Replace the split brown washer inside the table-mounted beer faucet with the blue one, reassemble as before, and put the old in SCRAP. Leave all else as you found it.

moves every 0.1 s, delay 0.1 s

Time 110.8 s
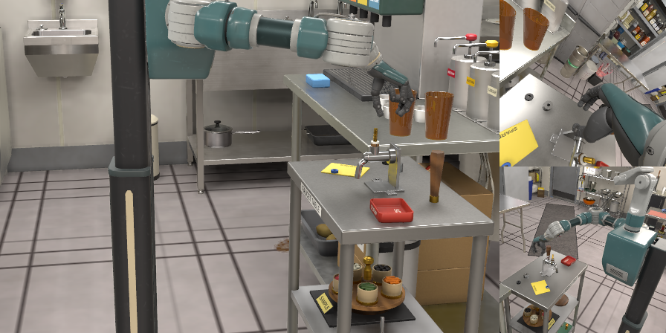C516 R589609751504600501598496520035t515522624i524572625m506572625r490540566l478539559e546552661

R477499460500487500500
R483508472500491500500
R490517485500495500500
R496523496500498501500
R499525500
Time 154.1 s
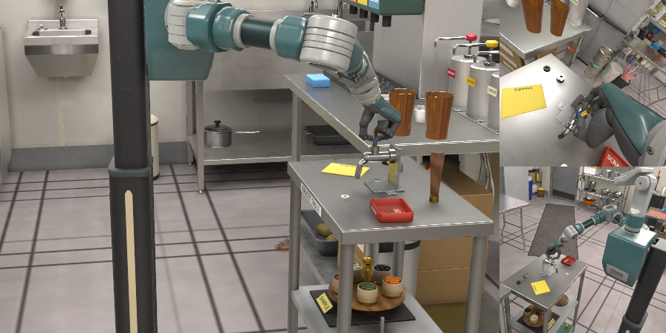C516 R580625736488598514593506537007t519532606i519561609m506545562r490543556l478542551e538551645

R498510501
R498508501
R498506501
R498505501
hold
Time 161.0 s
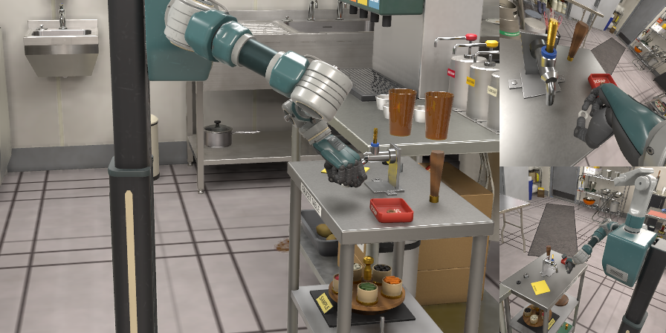C516 R560647718510598514581500442006t518532606i518561608m506543568r490541560l479540554e535574649

R499449501500474500500
R500448501500467500500m500500497r500501498l500501498
R503449503500462500500
R506451507500461500500
R516461517500464500500m500501499r499501499l500501499
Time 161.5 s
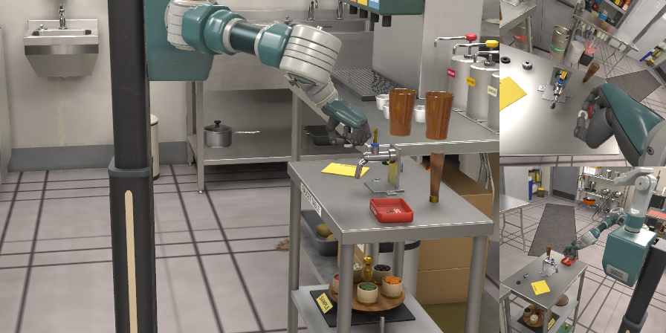C516 R561621719501599517600500493006t518532606i518561608m506543564r490541557l478541552e528554634

R527474527500468500500
R533487533500476500500e516482517
R533495533500484500500
R524501526500491500500
R514504516
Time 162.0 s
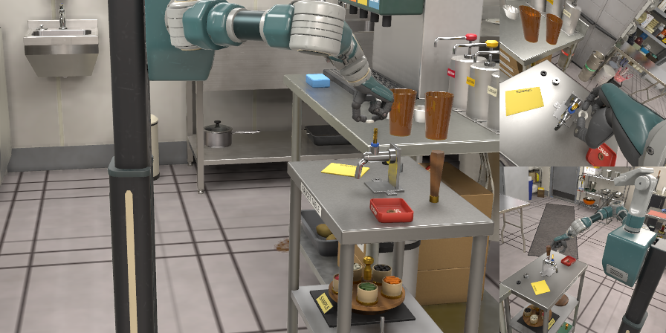C516 R577611733493599516593501537006t518532606i518561608m506544563r490542557l478542551e533541639

R505504507
R501502503
R500501501
hold
hold
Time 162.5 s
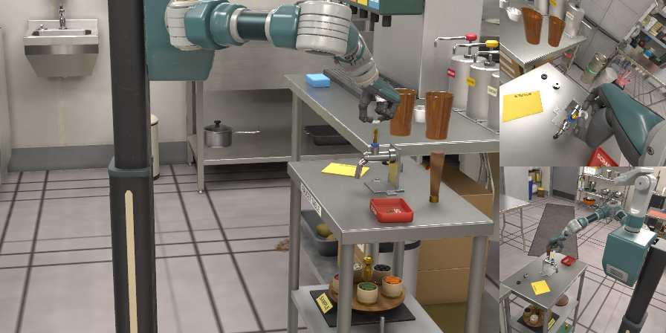C516 R579612734493599516593500538006t518532606i518561608m506544563r490542557l478542551e535542641

R499500501
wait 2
R499500502502500501500
R499501503508500504500
R500501504511500506500
R500501505508500504500
R500500506
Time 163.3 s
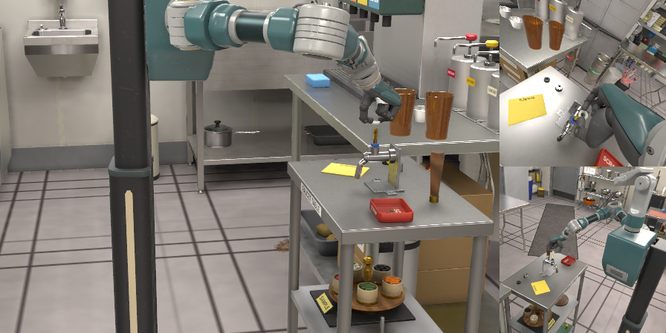C516 R579613735488596526593501538006t518532606i518561608m506544563r490542557l478542551e533545639

R499503505
R499504503
R498506501
R498505500
R499506501
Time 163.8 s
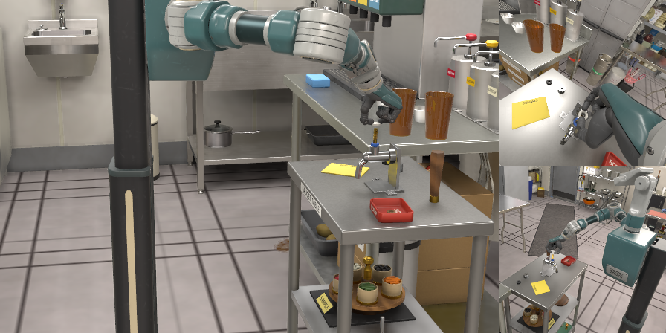C516 R579615737488595528593501538006t518532606i518561608m506544563r490542557l478542551e534546640

R499505501
R498506501
R499505501
R499505501
R499505501
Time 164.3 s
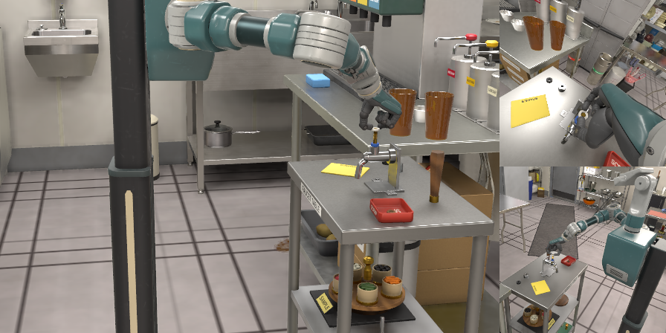C516 R579618737488595527593501538006t518532606i518561608m506544563r490542557l478542551e534548640

R499506501
R499506501
R498506501
R498505501
R499505501
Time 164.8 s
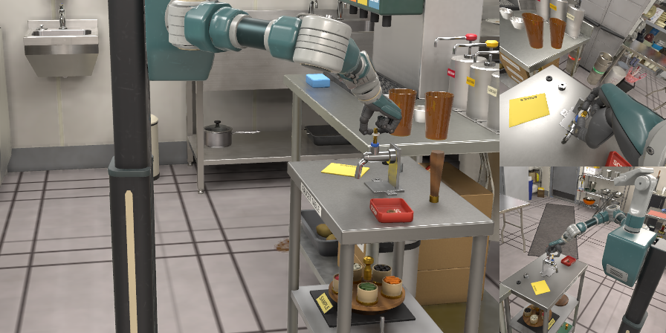C516 R579621737488595527593501538006t518532606i518561608m506544563r490542557l478542551e534550640

R499505501
R499506501
R499506501
R499505501
R498505501
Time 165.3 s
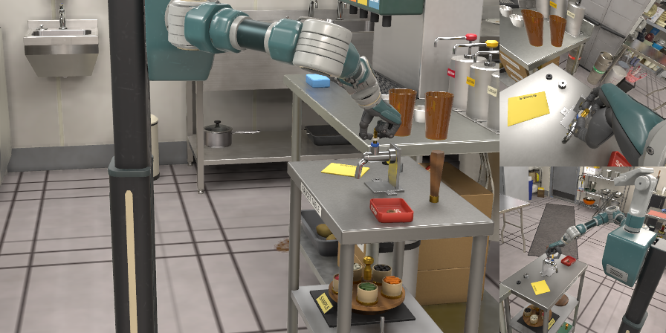C516 R580624737488595527593501538006t518532606i518561608m506544563r490542557l478542551e534552641

R498505501
R499505501e501499501
R499505501
R499500501
hold
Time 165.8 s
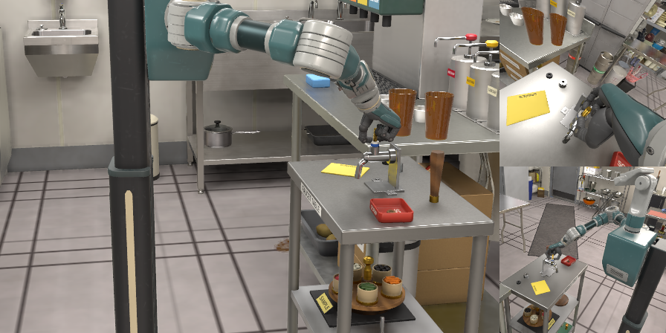C516 R579626737489595528593500538006t518532606i518561608m506544563r490542557l478542551e535552641

hold
hold
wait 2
R499499501t500503499i501496499r500501499e499503499
Rt500501500i500499500r500501500
R499498501t500499500i500501500r500499500
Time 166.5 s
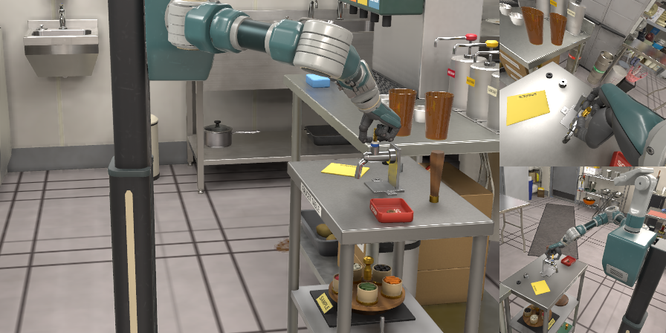C516 R580626737488595527593501538006t518532606i518561608m506544563r490542556l478542551e535552641

R499496501t500498500i499502500r500499500
R498488501t500497500i500503500
R498479501t499493501i499507500m500499504r500500503l500499503
R499472501t499491501i499510500m500499507r500499504
R499471502m500499507l501498506
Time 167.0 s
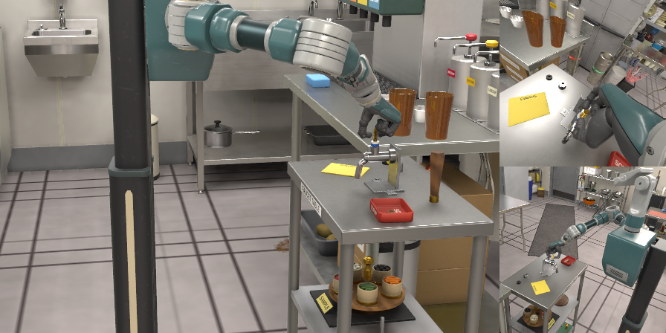C516 R579621737488595527593501538011t518528607i518565608m506544564r490542557l478542551e534550640

R500473504498500499500t499497499m500500506r500499506
R501478507494500498500m500500504l500500503
R504485513488500494500m500500503r500500504l500500502
R505493517483500491500r500500502l500500502
R505497517483499491500l501499502
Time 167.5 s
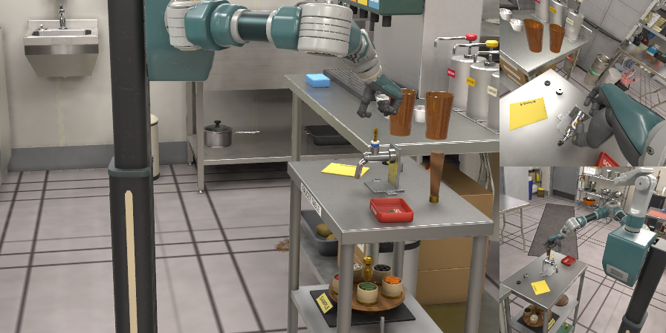C516 R581609740493598516593500537022t516522606i517573608m506543573r490540565l478540558e539541648

R504499514487500494500r500500501
R502500507493500496500
R499500502497500498500
hold
hold
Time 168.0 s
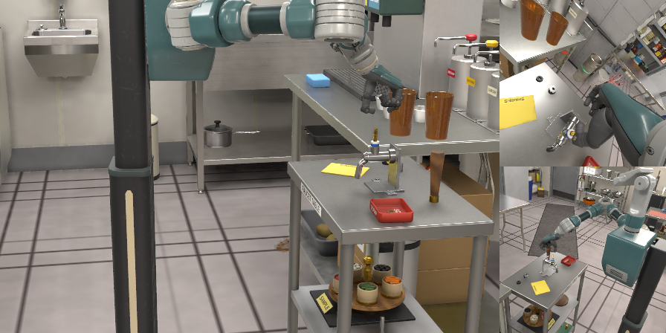C516 R583609743500600500593500538021t516522606i517573608m506543574r490540566l479539559e543538655

hold
Rt501498504i499503505m500500505
Rt501490513i500513514m499505523
Rt502477517i502525516m498528544
Rt498470512i506526510m499552544
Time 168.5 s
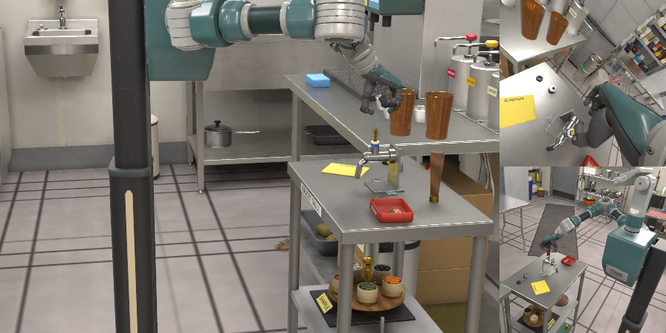C516 R583609743500600500593500538026t517519611i516578615m506543581r490540566l479539559e544538655

Rt499477505i506518503m500556528
Rt498489500i505508500m502537508
Rt499496499m502518500
Ri501501500
hold
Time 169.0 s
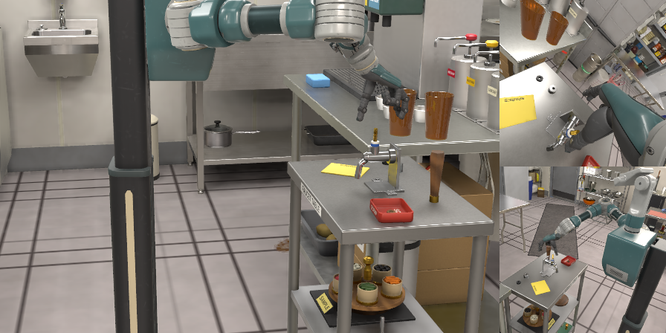C516 R583609743500600500593500538096t516489623i523604625m506604625r490540566l479539559e544538655

Rm500501500
hold
hold
R506501513500503500500t500506501i500498500m500498500e506497514
R513502526500506500500t500512501i500493501m500492500e512500530
R520503541500512500500t500516501i500488501m500487500e517504548
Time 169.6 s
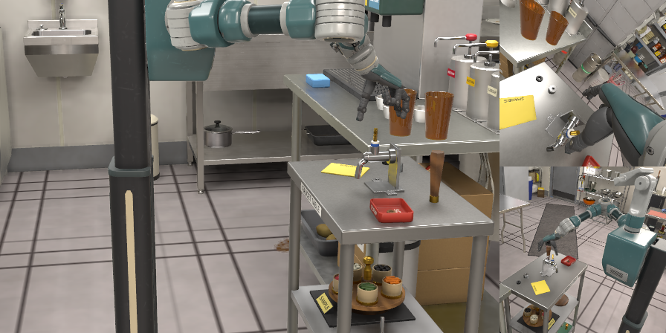C516 R584609744500600500593500536096t515489623i523605624m506606625r490540566l479539559e544538657

R524504547500518500500t499514500i500486500m500487500
R525508549500523499500t499513500i500488500m500488500
R523516546500527499500t500507500i500488500m500488500
R518530537500528499500t500508500i500493500m500488500
R512543526500526499500i500495500m500495500
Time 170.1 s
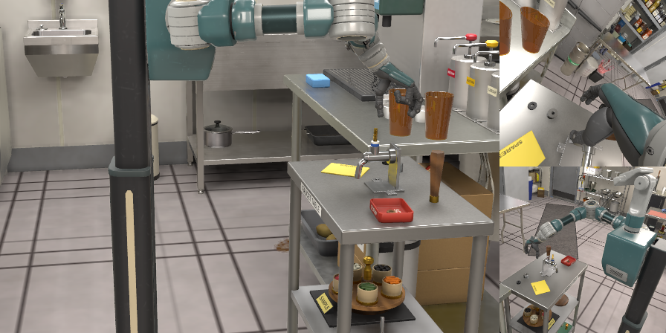C516 R598613767500600500600500504062t515510624i523587625m506587625r490540566l479539559e553542687

R506552513500521499500t500504500i500495500m500495500
R502552505500515499500t501514499i500492500m500494499r500500499l500500499e493545526
R499543500500509499500t500501500i500498500m500498500r500500501l500500501e492546511
R498531499500504500500t501510499i500494500m500494499r500500499l500500499e492539503
R499516499t499494500i500501500m500501500r500500501l500500501e495522502
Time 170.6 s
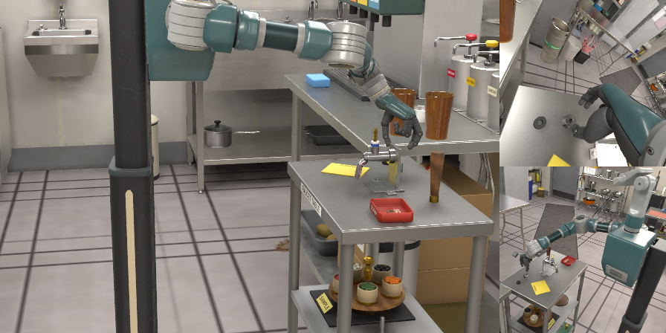C516 R602637773500600500596500471041t516521624i523577625m506577625r490540566l479539559e552562705

R499508500e497513501
R499502501500500499500m500503501
hold
hold
hold
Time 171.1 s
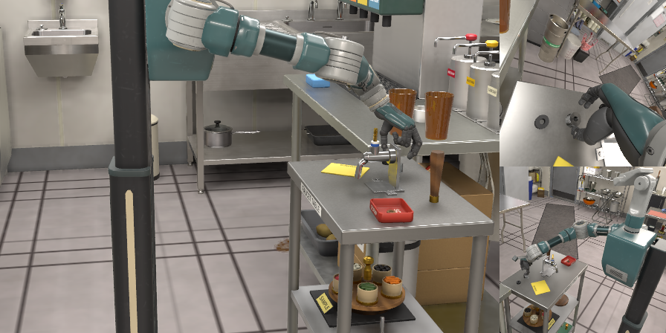C516 R602642773500600500595500470048t515515624i523578625m506578625r490540567l479539560e550569706

hold
hold
R499499500
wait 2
R499499500
hold
R499501500
R497508499e497511499
R496515498e494521498
R497518498e492524499
R499515499e492521501
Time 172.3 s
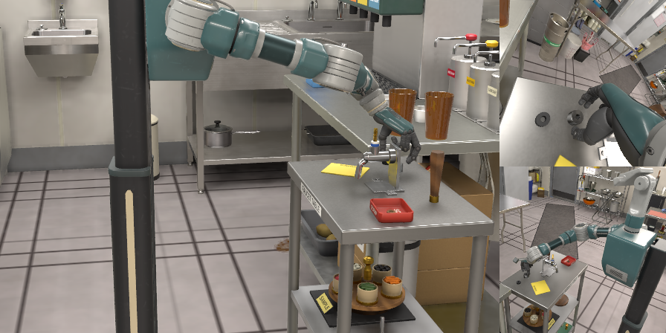C516 R601646772500600500595500470048t515515624i523578625m506578625r490540567l479539560e549573705

R499509501e495512502
Re498505502
hold
hold
Rt500503500i500498500m500497500
Rt500508500i500492500m500491500
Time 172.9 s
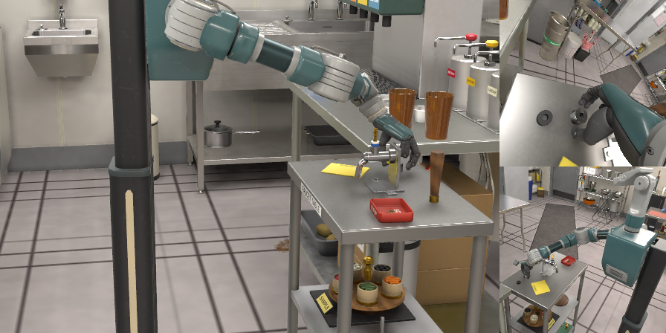C516 R601649772500600500595500470048t515515624i523578625m506578625r490540567l479539560e547578705

Rt500512500i500488500m500488500
Rt500511500i500489500m500489500
Rt501503500i500499500m500499499r500500499l500500499
Rt501506498i500498499m500497498r500500497l500500498
Rt501512497i499496499m500495498l501500497
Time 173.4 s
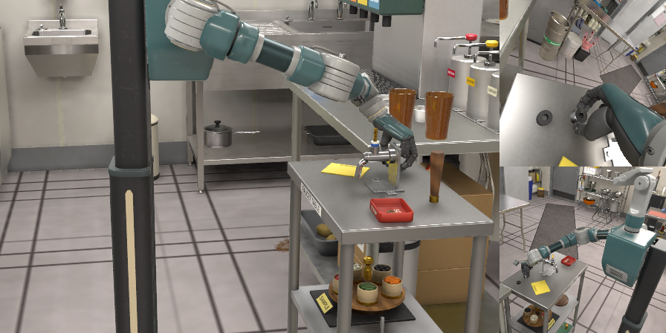C516 R601649772500600500595500470028t515525624i523568625m506568625r490540566l478539559e547578705

Ri499494498m500494498r500500497
R499498500t500511497i499494498m500493498r500500497l501501497
R499493500t500512497i500493498r500500497
R499485500r500500497l501501498
R499474500500499500500r500500497l500500498
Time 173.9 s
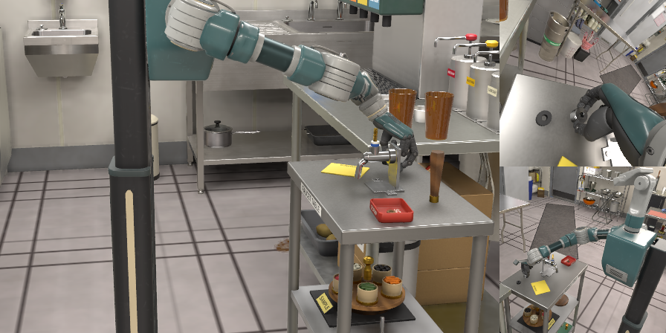C516 R601647772500600500595500469025t515527624i524567625m507567625r490540561l479540555e547578705

R499464500500497500500t501512497l500500498
R499454500500493500500i499495499r500501497l500500498
R498447500500488500500
R498445497500482500500l500501498e509473475
R496446494500476500500
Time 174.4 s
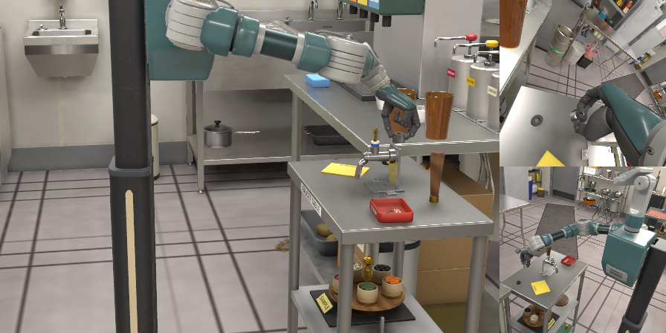C516 R601623772500600500599500486025t515527624i524567625m507567625r490541558l479540552e552564696

R490452484500471501500i499494499r499501499
R484459472500468501500
R479474461500468500500
R475486454500470500500t502512497r500501499l500501500
R473496452500474501500
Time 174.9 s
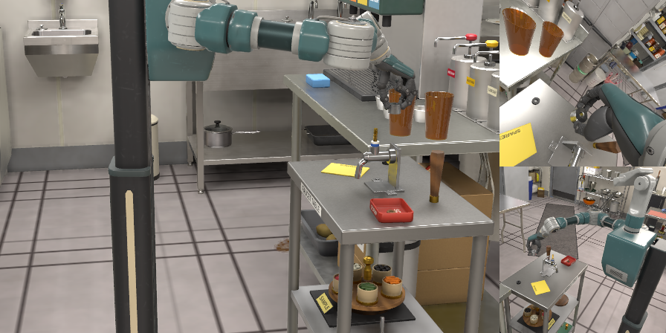C516 R594606760501600500594499534025t515527624i524567625m507567625r490542557l478541551e551555674

R473499453500479501500
R475501457500485501500
R478502463500491501500
R485506476500496501500
R493510489
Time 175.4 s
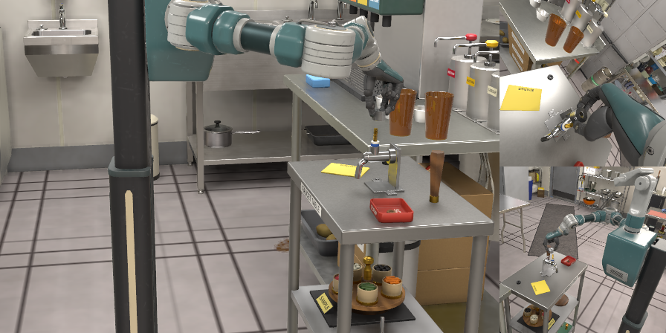C516 R580606737501600500580499560025t515527624i524567625m507567625r490542556l478542551e536554643

R498509498
R499504501
hold
hold
hold
hold
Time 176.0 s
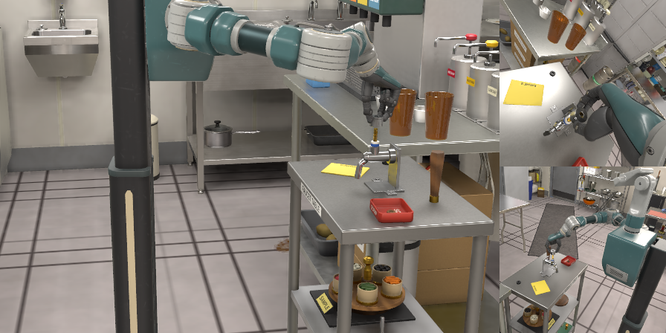C516 R579608736500600500580500560025t515527624i524567625m507567625r490542556l478542551e535555642

R499500501
R499501501500499499500
R498502500
R498503500500500499500
R498504500
R499505501
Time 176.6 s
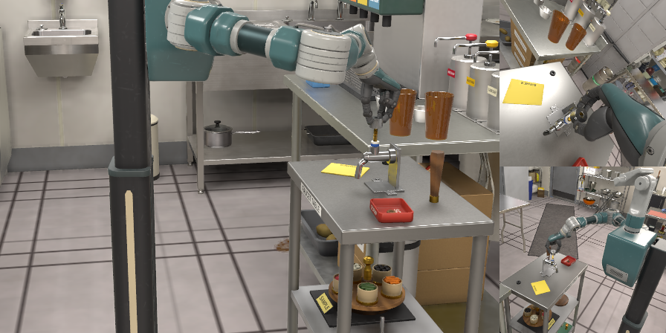C516 R579609736501600500580499560025t515527624i524567625m507567625r490542556l478542551e535556642

R499505501
R499505501
R499505501
R499506501
R499506501
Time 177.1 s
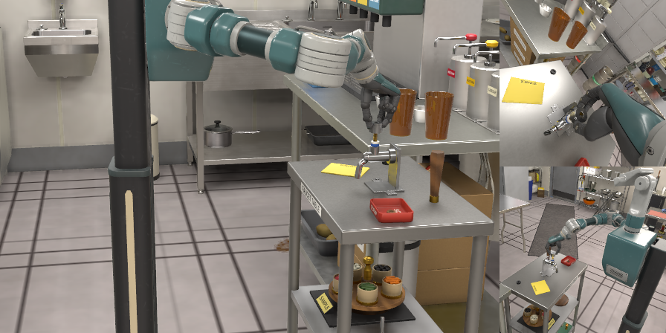C516 R580613736501600500580499560025t515527624i524567625m507567625r490542556l478542551e535557642

R498505501
R498505501
R499505501
R499505501
R499505501
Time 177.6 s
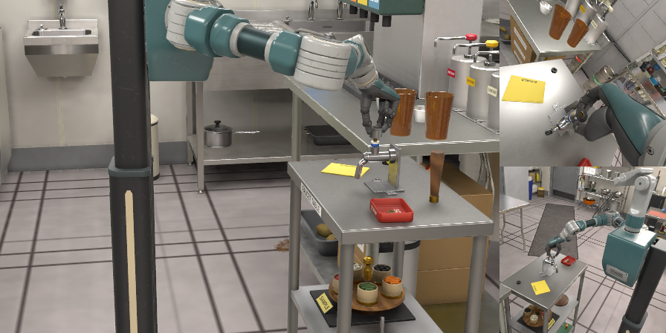C516 R579616736501600500580499560025t515527624i524567625m507567625r490542556l478542551e535559642

R499506501
R499506501
R499505501
R499505501t500512497m500495499r500501500
R499505501
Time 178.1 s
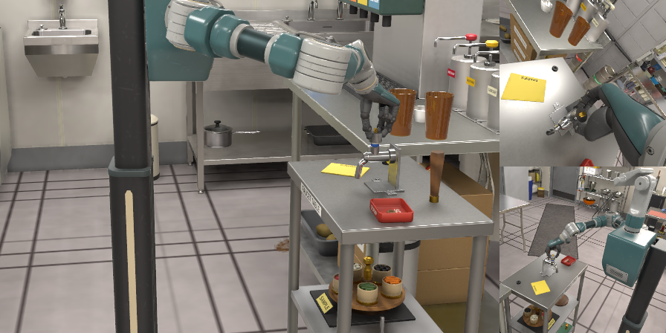C516 R580618736501600500580499560025t515527624i524567625m507567625r490542556l478542551e534560642

R498505502
R498505502
R499505501
R499505501
R499505501
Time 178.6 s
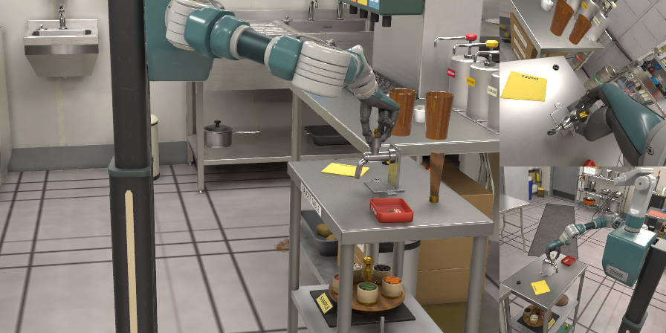C516 R580621736501600500580499560025t514527624i524567625m507567625r490543556l478542551e534562643

R499505501
R499499501
R499499501
hold
hold
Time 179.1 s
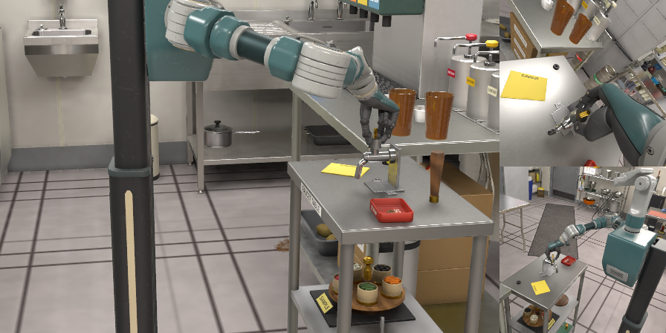C516 R579622736501600500580499560025t514527624i524566625m507567625r490543556l478542551e534563643

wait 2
R499500501500506500500
R499500501500513500500
R499500501500522500500t502512497m499494498
R499500501499531500500
R499500501499542500500
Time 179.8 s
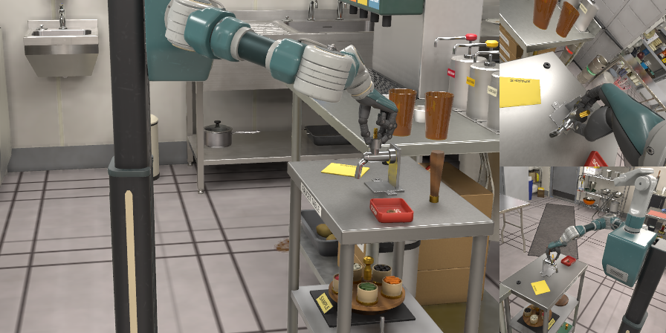C516 R579622736501600500591499541025t514527624i524566625m506567625r490543556l478542551e535565645

R499500501499551499500
R499500502500556500500e520509549
R499500502499557500500e523492552
R499500501499557500500e523475553
R499500501498557500500e519470551
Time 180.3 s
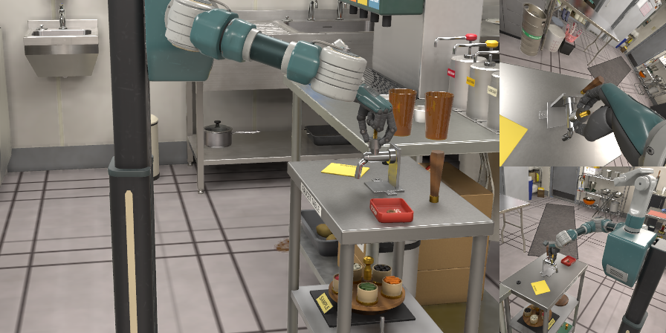C516 R579622736500600500582500443025t514527624i524566625m506567625r490543556l478542551e548566670

R500500500499557500500e514469548
R500500500499557500500e510468545
R500500500499558501500e506470540
R500500500499558501500e504471534
R500500500500558500500e501475528
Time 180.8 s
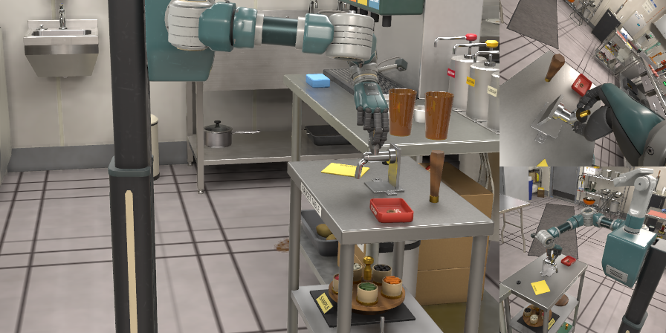C516 R579622736499600499494499400024t514527624i524566625m506566625r490543556l478542551e553550691

R500500500500557499500e500488517
R500500500501557500500
R500500500501557500500
R500500500501558500500
R499500500500557500500e500510478
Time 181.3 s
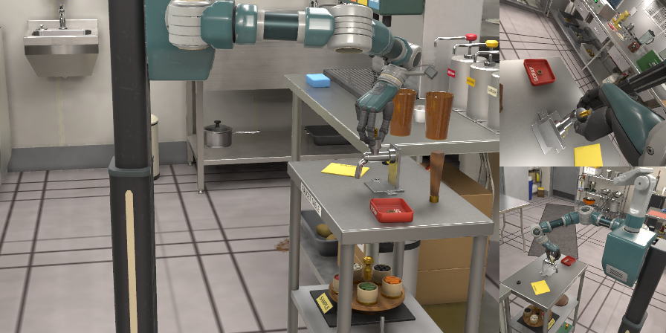C516 R580622736499600500417499444024t514527624i524566625m506567625r490543556l478542551e553550693

R499500500500557500500
R499500500500557499500
R499500500500557499500t503512497i498493498
R499500500501557499500
R499500500501558499500
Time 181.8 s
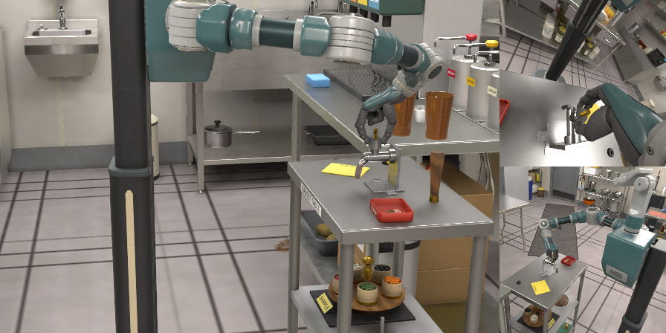C516 R580622736499600500409500541025t515527624i524566625m506567625r490543556l478542551e551553676

R499500500500558499500
R499500500500558499500
R498500500501554499500
R498500501502535499500
hold
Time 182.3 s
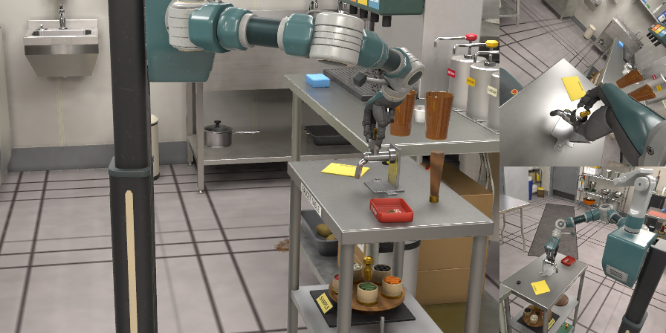C516 R580622736500600500483500598025t515527624i523567625m506567625r490543556l478542551e542549652

R499500501
R499500501500500500500
hold
hold
R499500501500499499500t501509498i499495499m500496499
R499500501500497499500t500503500i500498500m500499500
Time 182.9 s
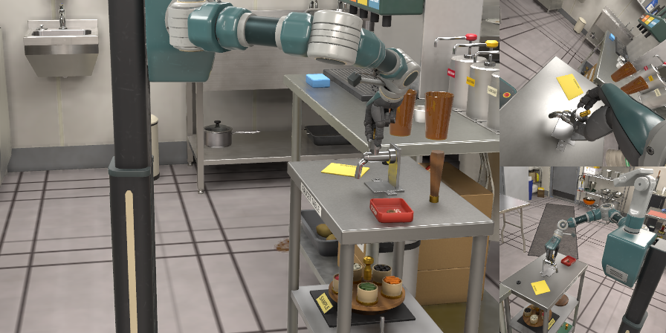C516 R580622736500600501487499599025t515527624i523567625m506567625r490543556l478542551e541548650

R499500501500494500500t500499500i500501500m500501500
R499500501500491500500t500499500i500501500m500501500
R499500501500486500500t500498500i500502500m500502500
R499500501500480500500t500498500i500502500m500503500
R499500501499466500500t500495500i500505500m500506500r500499501l500499501
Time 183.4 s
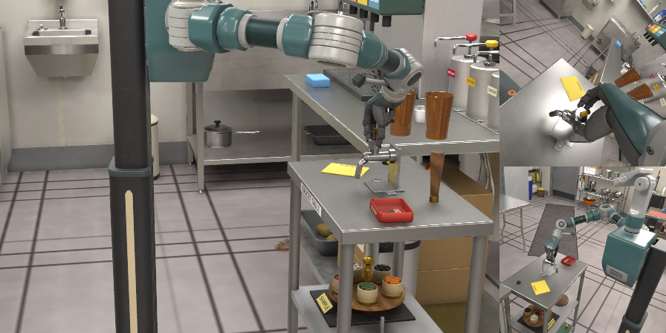C516 R580622736500600501471499596029t515525624i523569625m506569625r490543556l478542551e543551653

R500500501499451499500t500495500r500500503l500500503
R499499502500443500500r500498506l500499504
R499499502500442501500r500499503l501498506
R499499501500442500500i500501500m501500500r500497504
R499499501500441500500r500498504l500500502
